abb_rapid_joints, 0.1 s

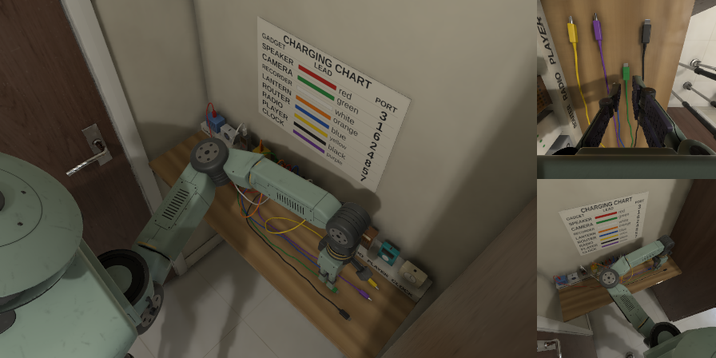R joints -25 102 79 107 75 97 4, 627 -232 58, 0 0 -100, -100 -3 0, 18. Torso joints 611. Base. Camera 232 -410 960, 43 44 -79, 73 -69 1
MoveAbsJ [-25.3,102.2,78.7,107.3,74.8,97.1,4.3], vmax, fine, tool0;
g_MoveTo 18.0;
Set_torso [610.6];
Set_base [0.0,0.0,0.0];

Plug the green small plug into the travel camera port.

MoveAbsJ [-25.2,101.9,79.2,107.4,75.3,96.7,4.1], vmax, fine, tool0;
